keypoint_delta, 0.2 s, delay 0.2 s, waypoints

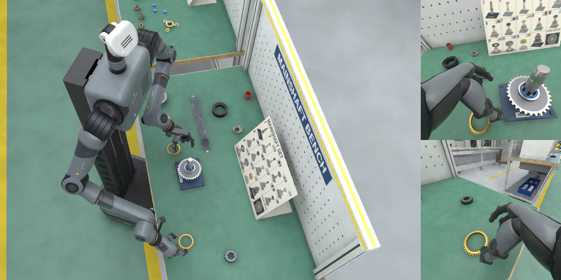R -32 1856 475, 43 84 34, 56 5 -83, 42, tips 17 7 118, 27 86 120, 6 44 75, -13 40 67. L -29 1805 955, 9 89 -44, -87 -14 -47, 52, tips 16 0 123, 28 -93 125, 6 -43 75, -13 -40 66. Base. Camera 1922, 5 87 48, 100 -6 0

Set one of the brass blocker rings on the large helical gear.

R521510520500500496496500504t500500500i500500500m500500500r500500500 L500500500496500498504502503t499500500i500500500m500500499r500500500 B500500500
